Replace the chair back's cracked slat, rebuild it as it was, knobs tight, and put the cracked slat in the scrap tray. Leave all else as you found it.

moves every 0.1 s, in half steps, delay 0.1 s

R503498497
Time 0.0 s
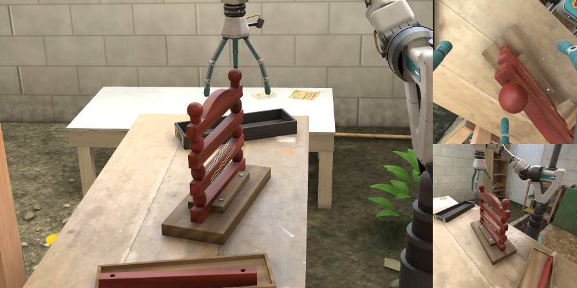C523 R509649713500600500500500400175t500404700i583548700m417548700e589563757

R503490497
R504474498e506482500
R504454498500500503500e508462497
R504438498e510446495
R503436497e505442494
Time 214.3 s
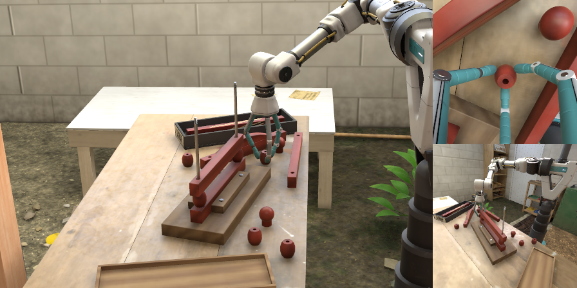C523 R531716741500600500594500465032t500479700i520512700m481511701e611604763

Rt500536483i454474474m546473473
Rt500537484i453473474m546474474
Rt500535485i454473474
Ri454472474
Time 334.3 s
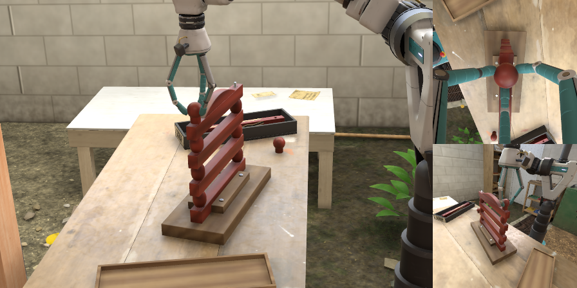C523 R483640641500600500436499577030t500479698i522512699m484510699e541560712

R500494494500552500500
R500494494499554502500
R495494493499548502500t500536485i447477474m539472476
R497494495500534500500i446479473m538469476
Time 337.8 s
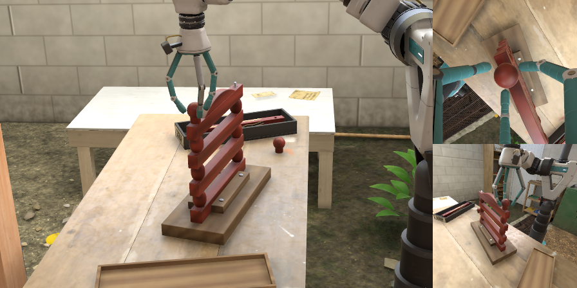C523 R483640641500600500474500596051t500468699i527516699m473516699e542558711

R513422516500472500500i502501500m498501500e521478513
R523420538500464500500
R538442572500460500500
R550472598500460500500
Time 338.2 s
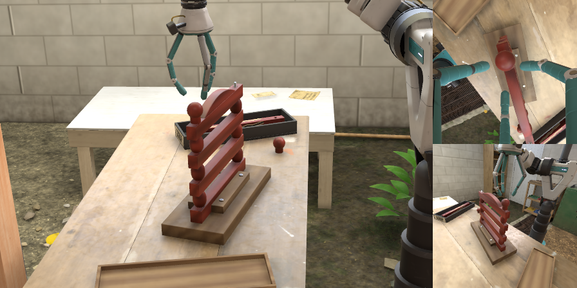C523 R486627645500600500457500590056t500466699i529517699m471517699e545554713

R559498616501460498500
R562506619501460498500e575538601
R562510619501460498500e580542597
R563510617501462498500e584550593
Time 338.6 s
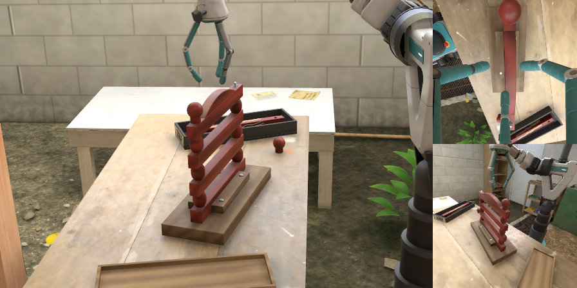C523 R495627666500600499436500577056t500466699i529517699m471517699e557559730

R563510617503462500500e586556587
R562510619503462500500e590558579
R562510619501462498500
R562510619501462498500
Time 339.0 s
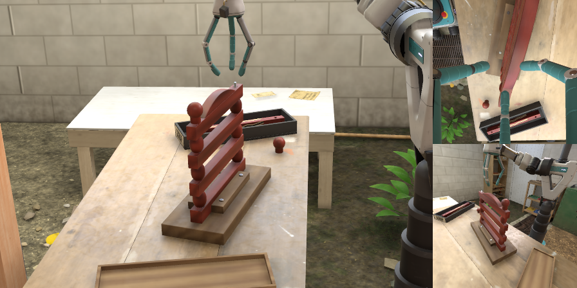C523 R506629687499600500420500560056t500466699i529517699m471517699e572568746

R562510619501462498500
R563510617501460498500
R563510617501462498500
R562512616503462500500
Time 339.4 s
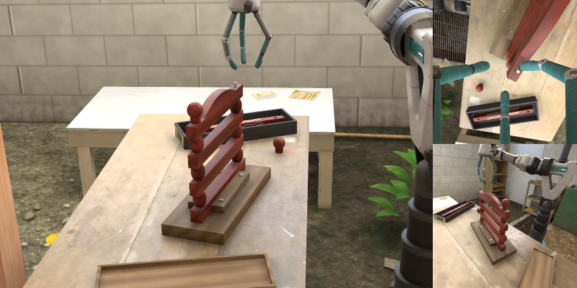C523 R517631709500600499408500539056t500466699i529517699m471517699e589580757

R559522613503460500500
R555538605503458500500
R547568587501458498500
R538596569501460498500
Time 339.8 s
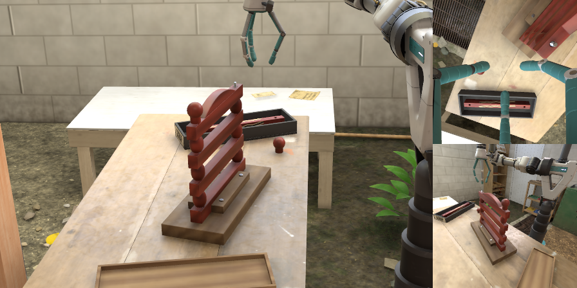C523 R527636729500600500401500515056t500466699i529517699m471517699e605594762

R532612559501462498500e571566500
R530614557502462501500e568564498
R532612559502460501500e568560495
R533614560502460501500e567550492
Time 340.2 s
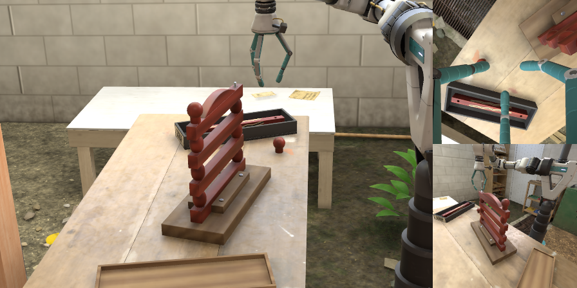C523 R532654739500600500400500494056t500466699i529517699m471517699e617605763

R533614560502462501500e562544489
R533614560502462501500
R533612560502462501500
R533612560502462501500
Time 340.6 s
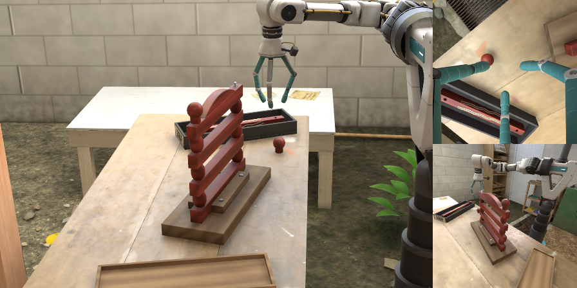C523 R538677752500600500405500468056t500466699i529517699m470517699e628613761

R528606553502464501500e531516492
R525598542502466501500e520504496
R516580527502472501500e507486501
R510560513502480501500e496474505
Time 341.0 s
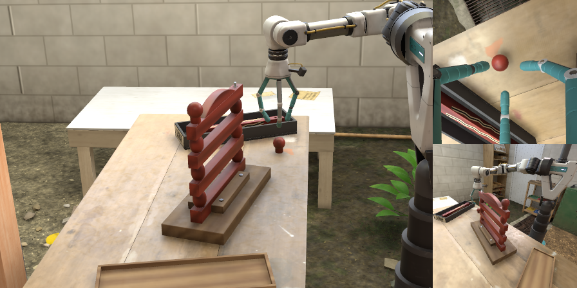C523 R543696761500600500415500448056t500466699i529517699m470517699e634615760

R503532503
R501512498500496500500
R503500497
hold
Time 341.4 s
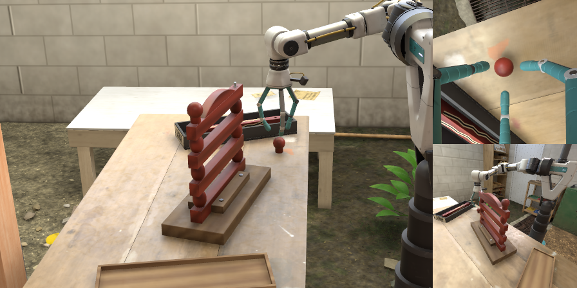C523 R543702762500600500418500442056t500466699i529517699m470517699e634612761

hold
hold
hold
R501496498
R498496499
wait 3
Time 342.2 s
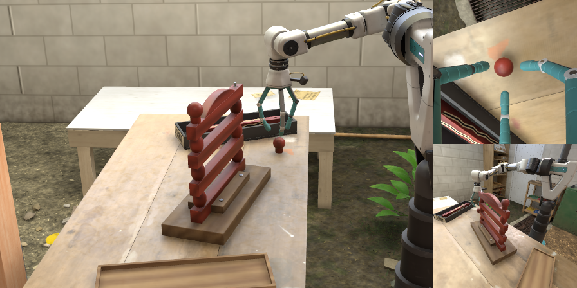C523 R543702762500600500418500442056t500466699i529517699m470517699e634612761

hold
R504512498
R504528498
R504542501e486484504
R504546501e479476506
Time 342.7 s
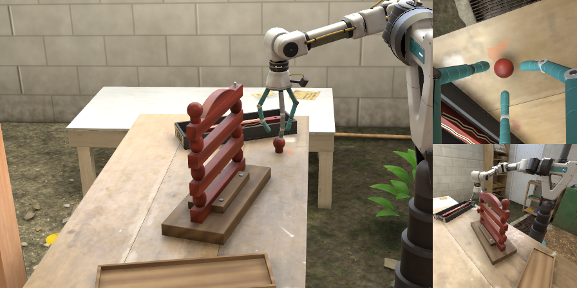C523 R543704762500600500418500442056t500466699i529517699m470517699e633612761

R504542501e479476506
R506536500e483484504
R501520498e486488504
Re493492502
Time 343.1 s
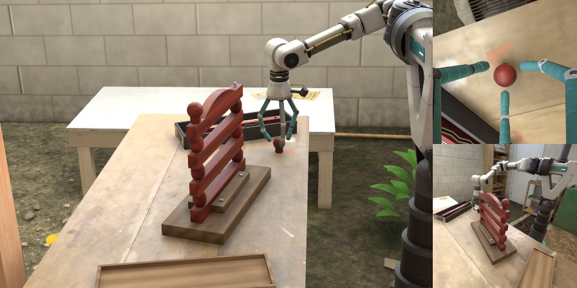C523 R544713763500600500418500442056t500466699i529517699m470517699e630608762

hold
Rt500503500i498499500m502498500
Rt500508500i493496500m507496500
Rt500512500i490494500m510494500
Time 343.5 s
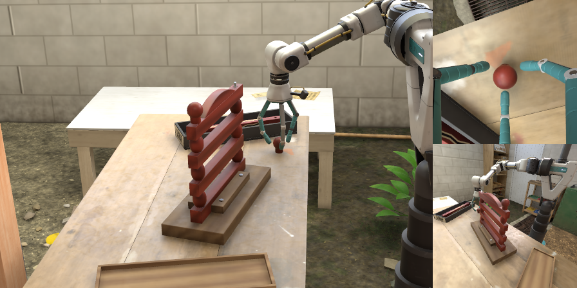C523 R543714763500600500418500442055t500466699i529517699m471517699e630607762

Rt500512500i490494500m510494500
Rt500506500i495497500m505497500
Rt500509497i487493496m514492496
Rt500524491i469482486m532482486
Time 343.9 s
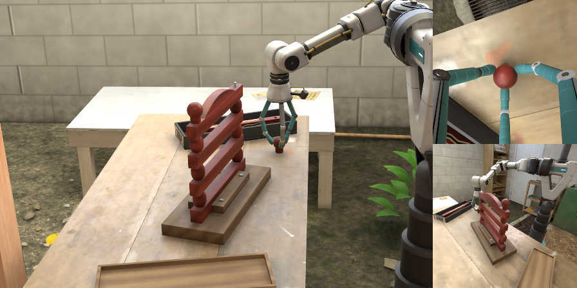C523 R543714763500600500418500442034t500477700i521512700m479512700e630607762

Rt500537483i454473474m547473474
Ri454473474m547473473
Rm547472473
Rt500533486i454472474
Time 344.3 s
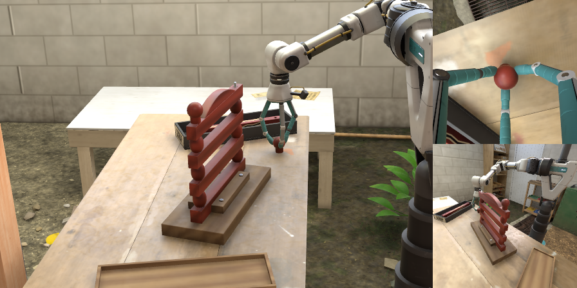C523 R543714763500600500418500442030t500481697i519512699m481512699e630607762

hold
hold
R503476497500486500500
R501456496500472500500
R500438494500462500500
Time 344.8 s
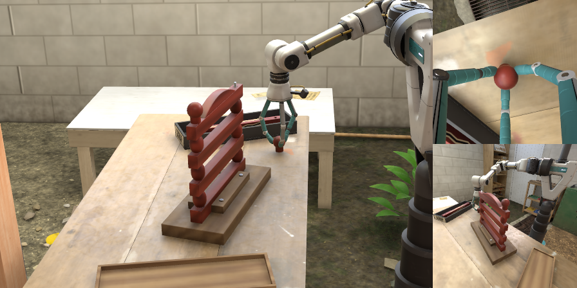C523 R543712763500600500421500439030t500481697i519512699m481512699e630607762

R498432490500458500500e514508496
R493432486500456500500e510508498
R490432481500454500500
R488434477501454498500
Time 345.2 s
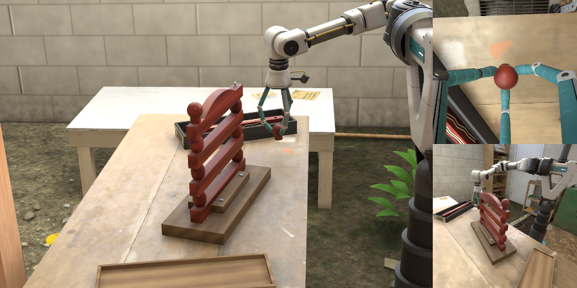C523 R542701761500600500439500421030t500481697i519512699m481512699e633608761

R487434473501456498500
R483434470500456500500
R483436470500456500500
R482436469500454500500
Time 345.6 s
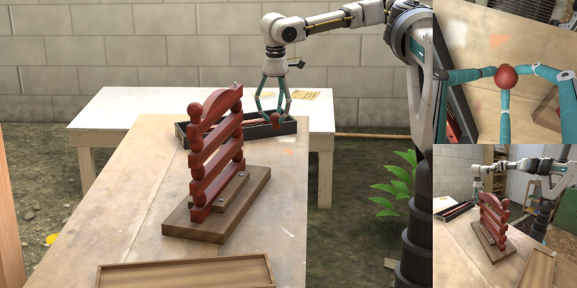C523 R540691758500600500460500408030t500481697i519512699m481512699e632607761

R482436469500454500500
R482436469500454500500
R485436469500456500500t500532487
R485436469500456500500
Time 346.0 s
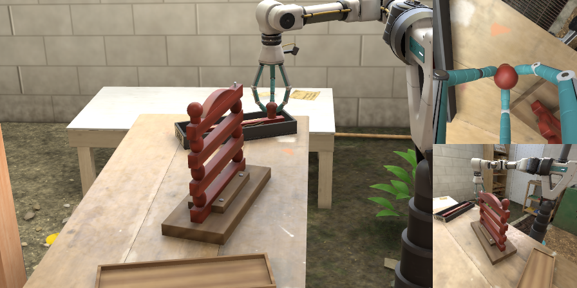C523 R536679752500600500491500400030t500481697i519512699m481512699e629606762

R483434467500456500500
R482436469500456500500
R482436469500454500500
R482436469500454500500
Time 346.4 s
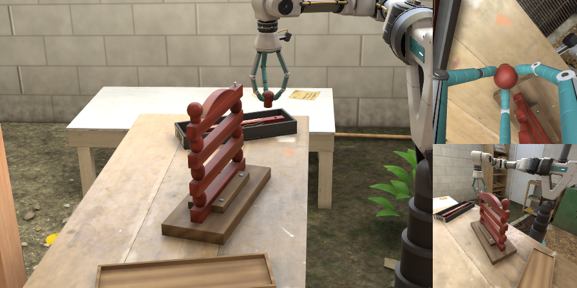C523 R533668746500600500518500402030t500480697i519512699m481512699e624604763

R483434470500454500500
R483436467500456500500
R483436467498456499500
R483436467500456500500
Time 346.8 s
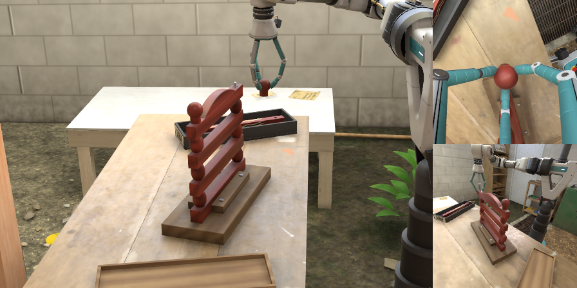C523 R529657741500600500545500411030t500480697i519512699m481512699e618602763

R480438467500456500500i453473473m547472472
R482440466500454500500
R480438465500454500500
R480438465500456500500
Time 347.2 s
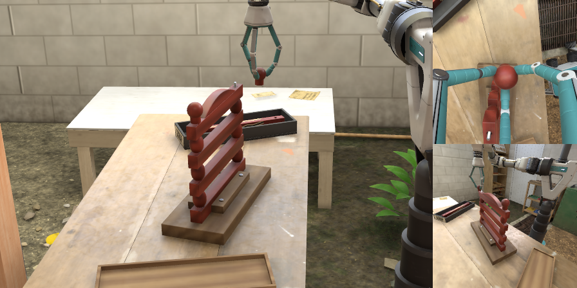C523 R526646736500600500568500427030t500480697i519512699m481512699e611599763

R480438465500456500500
R480440465500456500500
R480442462500454500500
R478446461500454500500e459472489
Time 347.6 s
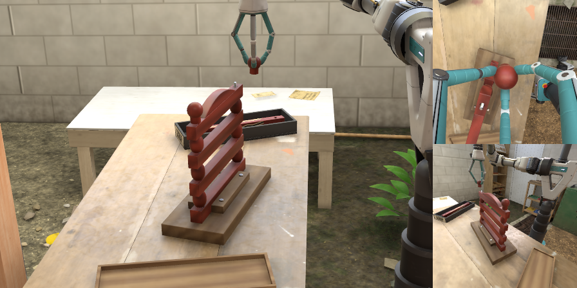C523 R522636730500600500585500448030t500480697i519512699m481512699e603595762

R477452456500456500500e459468489
R474462454500456500500
R472470450500456500500
R469482447500454500500
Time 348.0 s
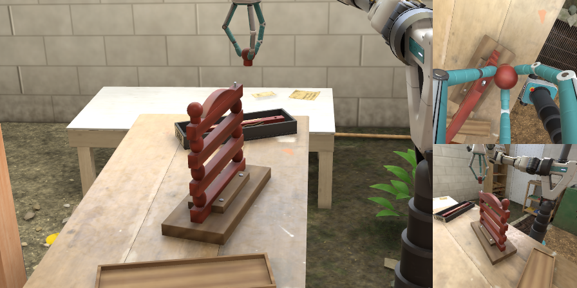C523 R518629724500600500596500470030t500480697i519512699m481512699e595589760

R467488443500454500500
R466496442500456500500t500532488m548473472
R469502444499456502500
R477514459499460502500
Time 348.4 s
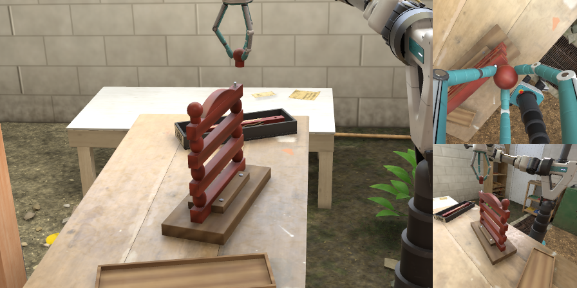C523 R511627713500600500600500501030t500480697i519512699m481512699e586585757

R488522474499466502500
R495518488500478500500
hold
R501500496
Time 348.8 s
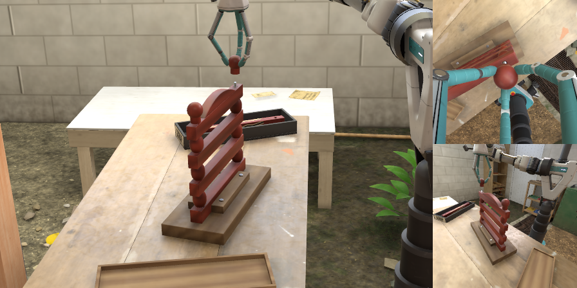C523 R508630709500600500598500520030t500480697i519512699m481512699e582585755

hold
hold
R503512497500484503500
R503528497502472501500
R504532498500470500500
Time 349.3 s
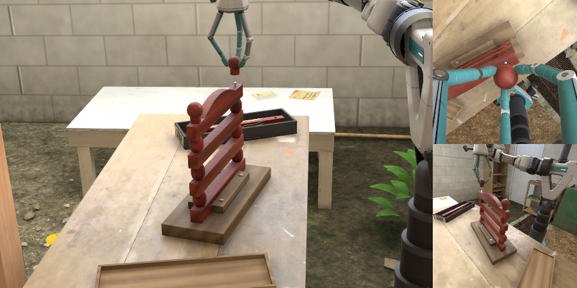C523 R508631709500600500597500523030t500480697i519512699m481512699e582585756

R503528500500480500500
R503520500
R503516497
R503510497
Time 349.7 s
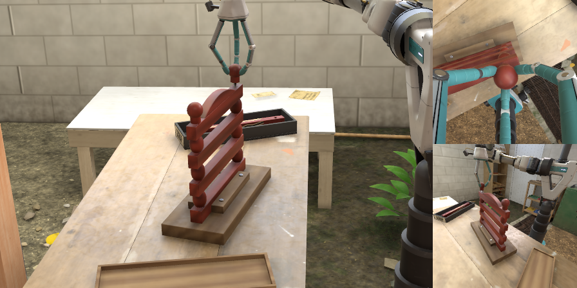C523 R508636709500600500593500536030t500480697i519512699m481512699e583587756

hold
hold
hold
R503498497
R503500497
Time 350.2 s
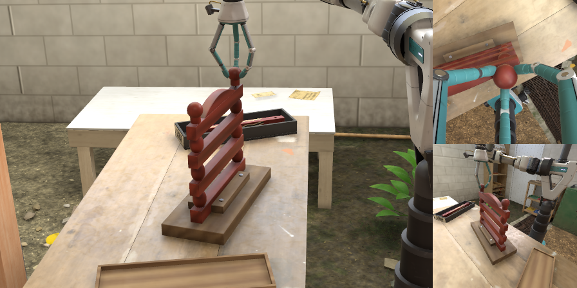C523 R508638709500600500593500537030t500479698i519511698m481511698e583588756

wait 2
R501500498500544500500e509494502
R503500497500590500500
R503500500500624500500i452476473m547474473
R503500500500632500500
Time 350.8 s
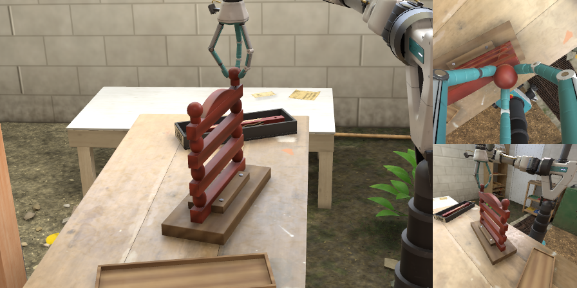C523 R508638709500600500599500515030t500479698i519510698m482511698e583587756

R504500498500634500500
R503500497500634500500e504498501
R503500497500634500500
R503500497500634500500
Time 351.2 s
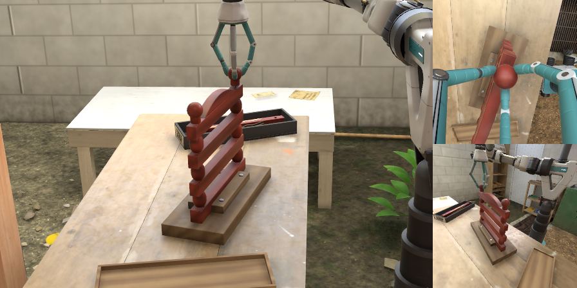C523 R508639709500600500585500447030t500479698i519511698m482511698e583587756

R503500497500632500500
R503500497502632501500e504498501
R503500497502634501500
R503500497500634500500t500532488m546473473
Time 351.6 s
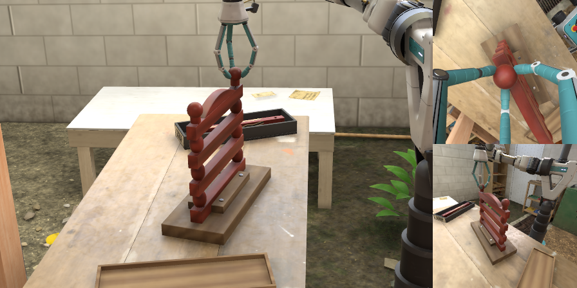C523 R508639709500600500520500402030t500479698i519511698m482511698e584586756

R503500497500634500500e504498501
R503500497500634500500
R501500496500634500500
R503500497500632500500
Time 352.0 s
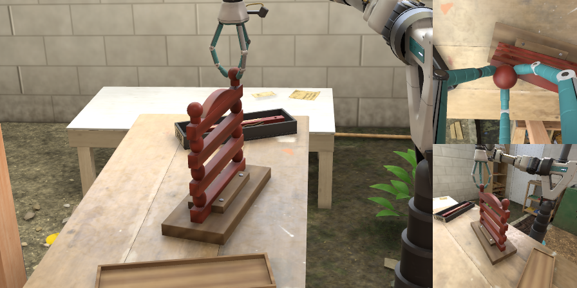C523 R508639709500600500442500419030t500479698i519511698m481511698e584585756

R501500498500632500500e504498501
R501500498500634500500
R501500498500634500500
R501500498500634500500e504500501
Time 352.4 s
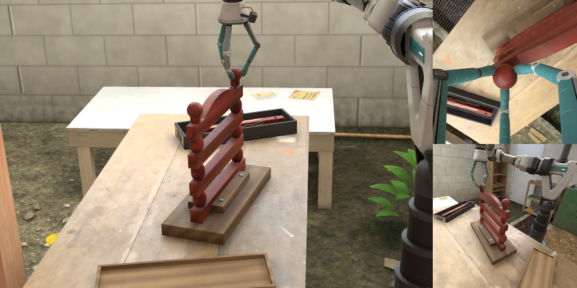C523 R508639709500600500400500497030t500479698i519511698m481511698e584585756

R501500498500634500500
R501500498500634500500
R501500498500632500500e504498501
R501500498500632500500
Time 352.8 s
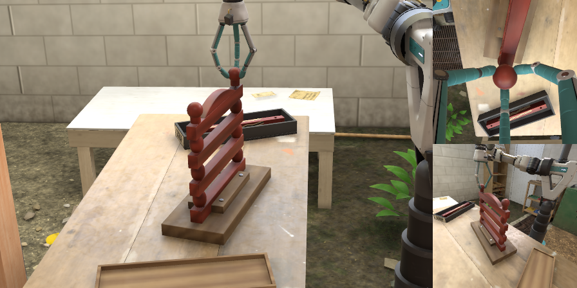C523 R508639709500600500422500563030t500479698i519510698m481511698e584584756

R501500498500634500500
R501500498500626500500t500525492i463482483m537479482e504498501
R501500498500590500500t500509498i487493496m513492496
R503500497500548500500t500499500i501500500m500500501
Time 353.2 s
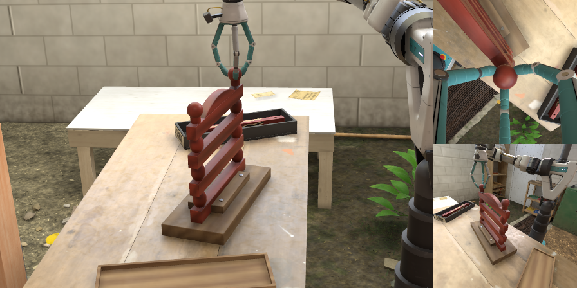C523 R508639709500600500502500600030t500479698i519511698m481511698e584584756

Rt500499500i501500500m499501500
Rt500498500i501501500
Rt500498500i501501500m499500500
Rt500494500i504503500m495503500
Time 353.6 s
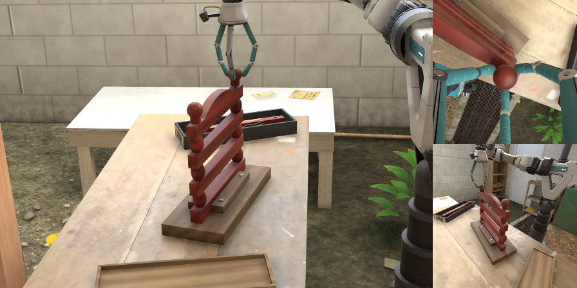C523 R508639709500600500523500597035t500477698i521511699m479512699e584583756

Rt500492500i507505500m492505500
Rt500494501i506504501m493504500
Rt500497501m497502500
R501498498502492501500
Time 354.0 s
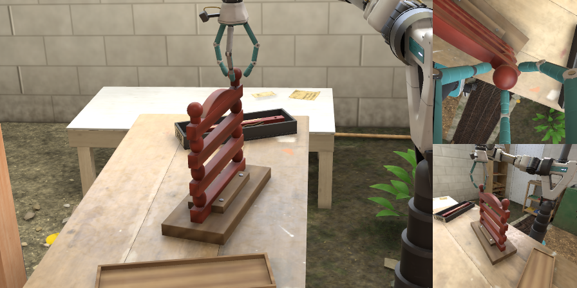C523 R508639709500600500523500597051t500468699i528516699m472516699e585583756

R501496498502454501500t500499500
R503496497500412500500
R503496497500382500500e502506501
R503496497500370500500
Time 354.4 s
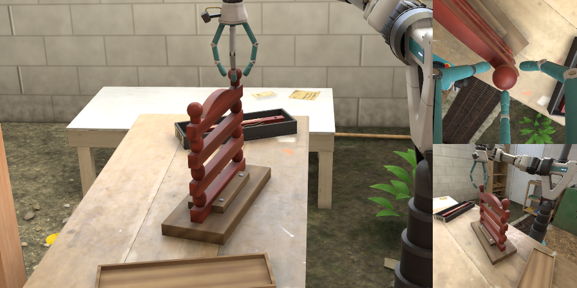C523 R508639709500600500499500600054t500467699i529517700m471517699e584584756

R503496497500368500500
R503496497500368500500e502504501
R501496498500368500500
R501496498500366500500
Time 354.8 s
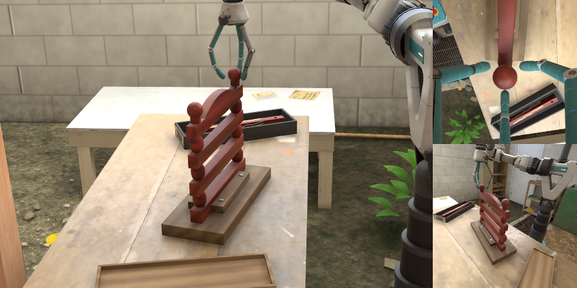C523 R508639709500600500428500569054t500467699i529517700m471517699e584584756

R503496497500366500500
R503498497500366500500e502506501
R503496497500368500500
R503496497500368500500
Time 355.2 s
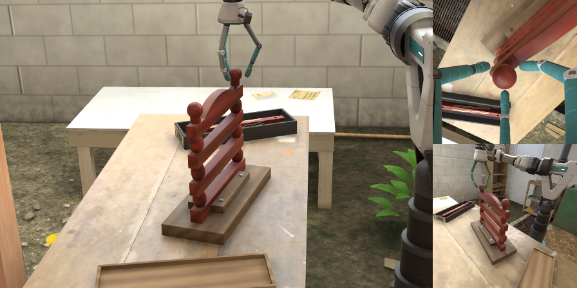C523 R508639709500600500400500494054t500467699i529517700m471517699e584585756

R503496497500368500500e502506501
R501498498502366501500
R501498498502366501500
R504498498502366501500e504500501
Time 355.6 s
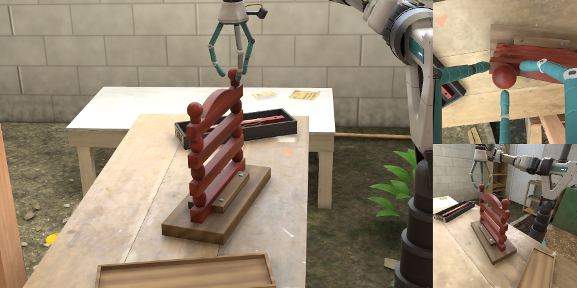C523 R508639709500600500435500424054t500467699i529517700m471517699e584586756

R504498498501368498500
R503496497500368500500
R503496497500368500500
R501498498500366500500
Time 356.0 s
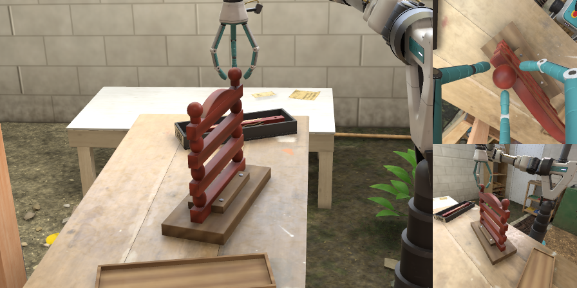C523 R508639709500600500511500401054t500467699i529517700m471517699e584586756

R501498498500366500500
R503498497500366500500e500504500
R503496497502368501500
R503496497502368501500
